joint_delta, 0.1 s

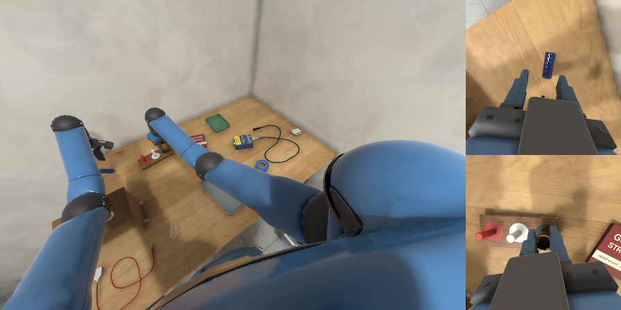R joints -21 59 44 2 -82 -5, 755 46 846, 31 15 -94, 44 -90 0, 24. L joints 6 57 53 -11 -103 53, 736 325 873, 11 20 -97, 88 -47 0, 50. Torso joints 517. Base. Camera 99 -34 1437, 56 -28 -78, -45 -89 0

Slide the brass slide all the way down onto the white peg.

R500497512500491500476 L500500501500500500500 B500500500
